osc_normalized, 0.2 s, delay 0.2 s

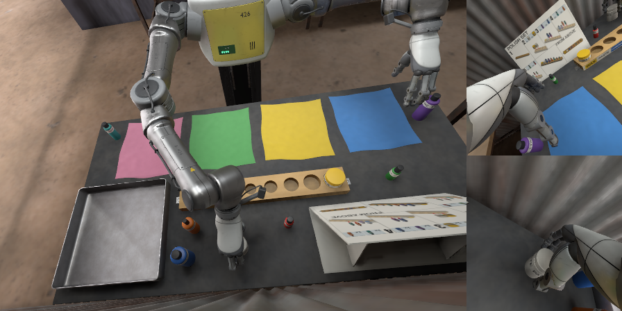R 859 -69 53, 0 0 -100, 99 -14 0, 69, tips 12 8 134, 26 93 135, 7 94 136, -11 44 71. L 475 479 196, 0 0 -100, -100 0 0, 104, tips 9 10 133, 25 -112 135, 7 -113 135, -11 -113 131. Base. Camera 964 -6 759, -50 -7 -86, 7 99 -12

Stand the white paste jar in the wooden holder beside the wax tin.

[0.000, 0.000, 0.000, 0.000, 0.000, 0.000, -0.17, 0.005, 0.026, 0.000, -0.001, -0.030, 0.000, 0.000, -0.027, 0.003, 0.000, 0.000, 0.000, 0.000, 0.000, 0.000, 0.000, 0.000, 0.000, -1.00, 0.000, 0.000, 0.000, 0.000, 0.000, 0.000, 0.000, 0.000, 0.000, 0.000, 0.000, 0.000, 0.000, 0.000, 0.000]
